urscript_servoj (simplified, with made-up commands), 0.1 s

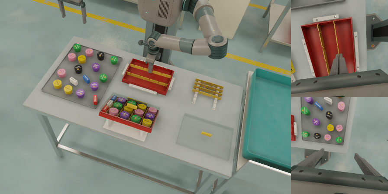R joints -7 118 16 123 -63 82 -143, 415 -437 234, 0 0 -100, 0 -100 0, 128. L joints 99 28 -106 127 -91 75 9, 451 84 36, 0 0 -100, -100 -2 0, 2. Torso joints 632. Base. Camera 1521 318 1277, -57 -13 -81, -33 94 8
right: servoj([-0.1199, 2.0534, 0.2807, 2.1533, -1.0916, 1.4227, -2.4975])
right: rq_move(0)
left: servoj([1.7300, 0.4869, -1.8567, 2.2128, -1.5849, 1.3176, 0.1602])
left: rq_move(251)
set_torso([0.632])
set_base([0.000, 0.000, 0.0000])

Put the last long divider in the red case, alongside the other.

left: servoj([1.7070, 0.4842, -1.8695, 2.2105, -1.6175, 1.3091, 0.1671])
left: rq_move(255)
set_base([0.000, 0.000, -0.0005])
